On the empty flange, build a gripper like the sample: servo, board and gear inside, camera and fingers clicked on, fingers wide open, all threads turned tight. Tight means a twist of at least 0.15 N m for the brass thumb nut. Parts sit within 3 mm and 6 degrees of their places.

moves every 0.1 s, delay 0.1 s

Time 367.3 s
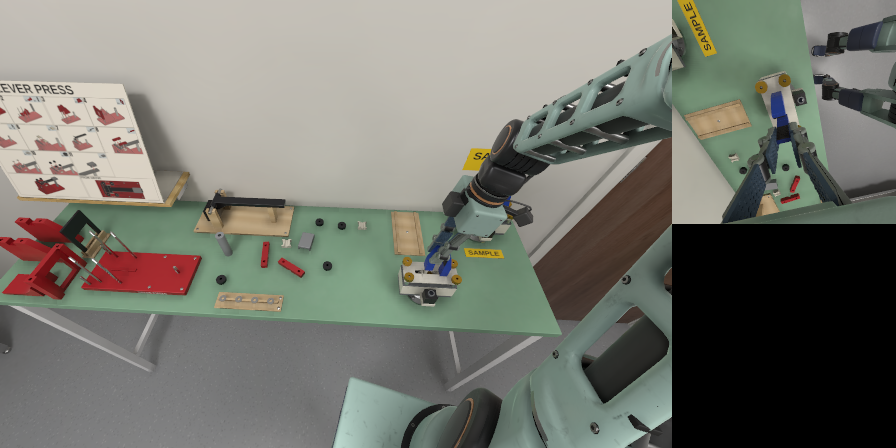C550 R558632339482598501494500400019e559505274

hold
hold
hold
R500501499
R500503499
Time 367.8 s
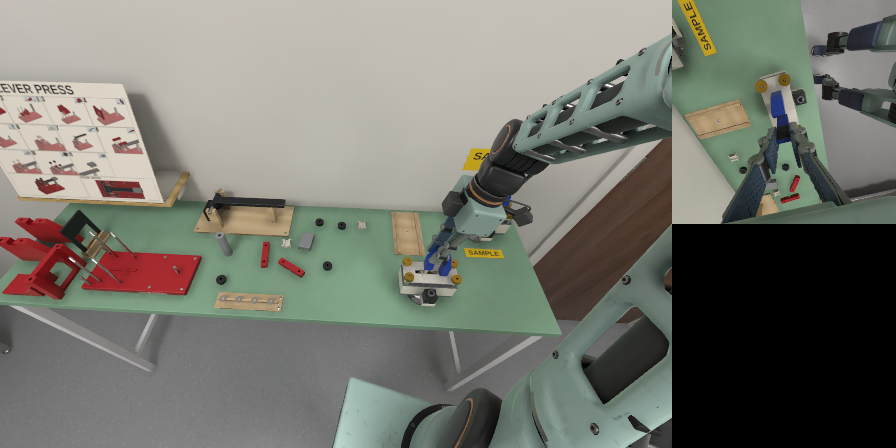C550 R557632339482598501494500400019e559505274

R500505500
R500506500
R500506500
R500505500
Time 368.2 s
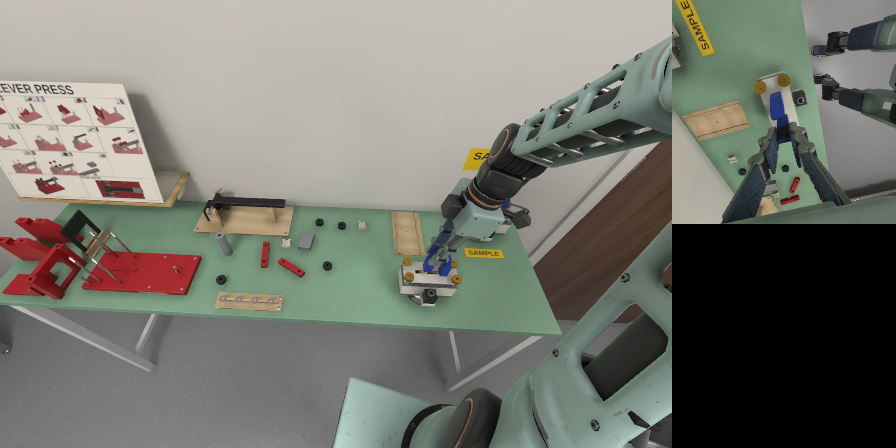C551 R557634338482598501494500400019e559505275

R500505500
R500506500
R500506500
R500505500
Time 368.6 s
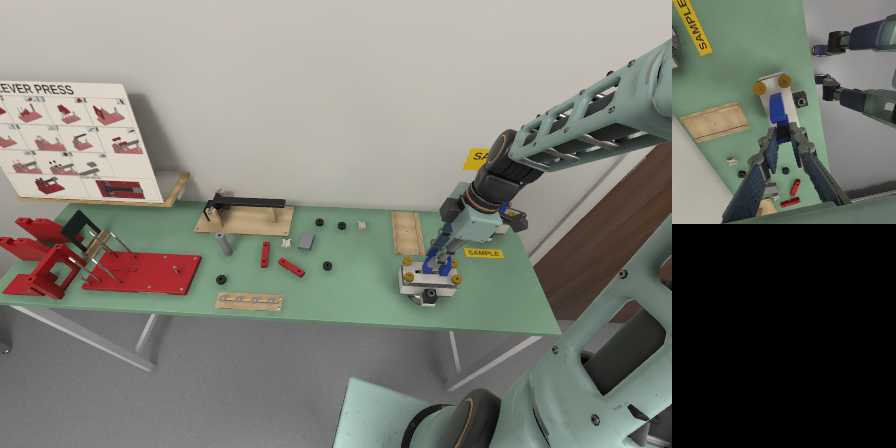C550 R557637339482598501494500400019e561506277

R500504499
hold
R500500500
hold
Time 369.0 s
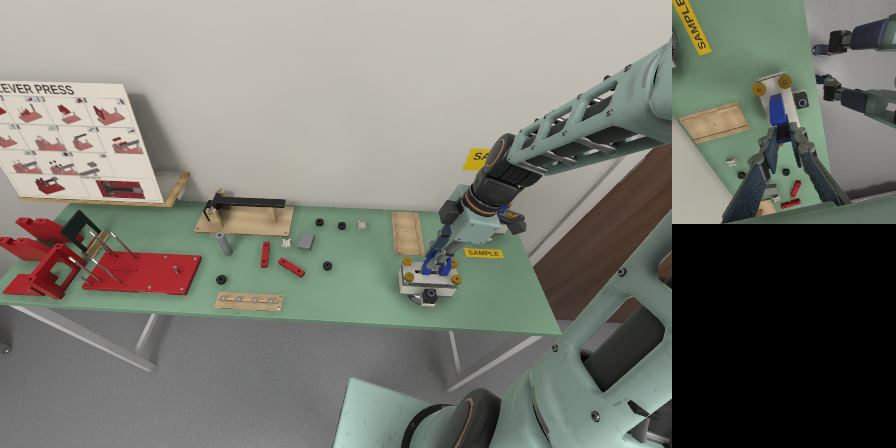C550 R558637339482598501494500400019e561506277

hold
hold
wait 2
R500503499
R500505499
